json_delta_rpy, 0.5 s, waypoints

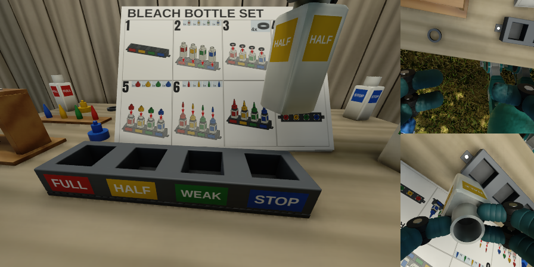R 368 -109 206, -2 4 -100, -65 76 4, 21, tips 0 -21 129, 12 17 131, -12 17 131. L 322 299 306, 0 0 -100, 0 -100 0, 44, tips 0 31 129, 12 -30 130, -12 -30 130. Base. Head 0 25. Camera 188 0 148, 91 0 -42, 0 -100 0

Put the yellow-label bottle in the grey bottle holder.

{"right": {"position": {"x": -61.0, "y": 182.0, "z": -35.8}, "rotation": {"roll": 0.9, "pitch": 0.0, "yaw": 2.2}, "grip": 0.05, "thumb": {"thumb_x": 0.0, "thumb_y": 7.0, "thumb_z": -3.1}, "index": {"index_x": 0.0, "index_y": -6.7, "index_z": -2.9}, "middle": {"middle_x": 0.0, "middle_y": -6.7, "middle_z": -2.9}}, "left": {"position": {"x": 0.1, "y": 0.1, "z": -0.2}, "rotation": {"roll": -0.1, "pitch": 0.0, "yaw": 0.0}, "thumb": {"thumb_x": 0.0, "thumb_y": 0.1, "thumb_z": -0.1}, "index": {"index_x": 0.0, "index_y": -0.3, "index_z": 0.1}, "middle": {"middle_x": 0.0, "middle_y": -0.3, "middle_z": 0.1}}}
